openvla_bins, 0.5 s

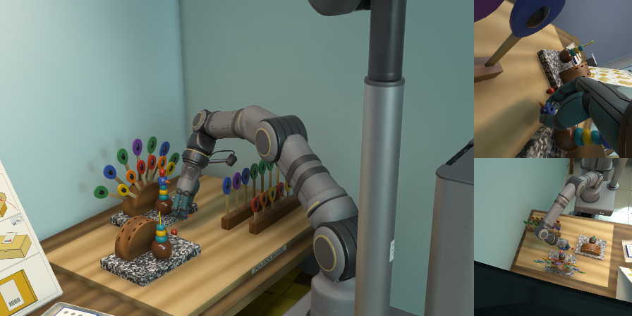R -126 129 1557, -17 90 41, -36 33 -87, 18, tips 13 24 105, 18 55 106, 4 54 105. Base. Camera 717, -2 -94 -35

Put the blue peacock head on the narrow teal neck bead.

116 85 62 129 151 136 11 128 128 128 128 128 128 128 128 128 128 128 128
